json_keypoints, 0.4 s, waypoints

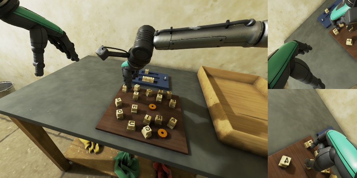R 627 -68 78, 1 -1 -100, 99 11 1, 20, tips 15 23 124, 15 71 126, 6 44 74, -10 40 66, -22 39 59. L 581 140 196, 0 0 -100, -88 48 0, 96, tips 15 12 123, 21 -106 124, 4 -106 125, -13 -107 122, -28 -104 102. Base. Head -10 14. Camera 260 -17 328, 79 -18 -58, -17 -98 7
{"right": {"points": [625.3, -66.0, 198.3, 607.2, -69.8, 78.1, 646.5, -65.4, 78.6], "thumb": [15.2, 22.8, 124.4], "index": [15.4, 71.0, 125.9], "middle": [6.4, 43.7, 74.0], "ring": [-10.1, 40.4, 66.1], "little": [-21.7, 39.5, 59.2]}, "left": {"points": [581.7, 139.4, 316.1, 530.3, 167.3, 196.4, 632.2, 112.1, 195.8], "thumb": [15.1, 12.0, 123.1], "index": [21.1, -105.7, 124.2], "middle": [4.0, -106.2, 125.3], "ring": [-12.5, -106.9, 121.6], "little": [-28.1, -104.4, 102.2]}, "base": [0.0, 0.0, 0.000], "head": [-0.182, 0.248]}

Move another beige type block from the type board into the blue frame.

{"right": {"points": [580.4, -27.9, 185.0, 561.2, -33.8, 65.0, 599.4, -22.7, 64.9], "thumb": [15.6, 22.4, 124.3], "index": [15.3, 70.9, 125.9], "middle": [5.8, 43.6, 74.0], "ring": [-10.2, 40.4, 66.3], "little": [-21.5, 39.5, 58.8]}, "left": {"points": [581.6, 139.0, 315.6, 530.1, 167.1, 195.8, 632.1, 111.8, 195.3]}, "base": [0.1, 0.1, 0.000]}
